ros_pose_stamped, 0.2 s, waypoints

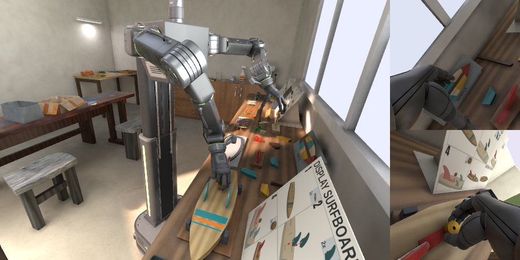R 444 -147 70, 0 0 -100, 79 -62 0, 19, tips 12 22 104, 20 53 105, 5 55 105, -9 36 47, -18 35 43. L 433 254 261, -1 0 -100, -100 -2 1, 81, tips 13 10 103, 18 -89 104, 3 -90 105, -11 -90 102, -24 -88 86. Base. Camera 737 -643 517, -61 69 -39, 75 66 2
right_pose: {position: {x: 0.4438, y: -0.1471, z: 0.0697}, orientation: {x: 0.900, y: 0.436, z: 0.000, w: 0.003}}
right_gripper: {position: 0.0193}
right_thumb: {thumb_x: 0.0119, thumb_y: 0.0224, thumb_z: 0.1042}
right_index: {index_x: 0.0198, index_y: 0.0532, index_z: 0.1050}
right_middle: {middle_x: 0.0047, middle_y: 0.0553, middle_z: 0.1054}
right_ring: {ring_x: -0.0088, ring_y: 0.0360, ring_z: 0.0473}
right_little: {little_x: -0.0182, little_y: 0.0346, little_z: 0.0427}
left_pose: {position: {x: 0.4331, y: 0.2537, z: 0.2609}, orientation: {x: 0.712, y: -0.702, z: -0.001, w: 0.003}}
left_gripper: {position: 0.0806}
left_thumb: {thumb_x: 0.0127, thumb_y: 0.0104, thumb_z: 0.1033}
left_index: {index_x: 0.0177, index_y: -0.0890, index_z: 0.1043}
left_middle: {middle_x: 0.0033, middle_y: -0.0895, middle_z: 0.1052}
left_ring: {ring_x: -0.0105, ring_y: -0.0901, ring_z: 0.1021}
left_little: {little_x: -0.0236, little_y: -0.0879, little_z: 0.0857}
base: {forward: 0.0000, left: 0.0000, turn_left: 0.000}

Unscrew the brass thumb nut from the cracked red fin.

right_pose: {position: {x: 0.4420, y: -0.1467, z: 0.0692}, orientation: {x: 0.858, y: 0.513, z: 0.000, w: 0.003}}
right_gripper: {position: 0.0047}
right_thumb: {thumb_x: 0.0109, thumb_y: 0.0389, thumb_z: 0.0992}
right_index: {index_x: 0.0188, index_y: 0.0469, index_z: 0.1030}
right_middle: {middle_x: 0.0046, middle_y: 0.0477, middle_z: 0.1027}
right_ring: {ring_x: -0.0090, ring_y: 0.0362, ring_z: 0.0472}
right_little: {little_x: -0.0179, little_y: 0.0347, little_z: 0.0427}
left_pose: {position: {x: 0.4330, y: 0.2539, z: 0.2607}, orientation: {x: 0.713, y: -0.702, z: -0.001, w: 0.003}}
base: {forward: -0.0001, left: -0.0001, turn_left: 0.000}
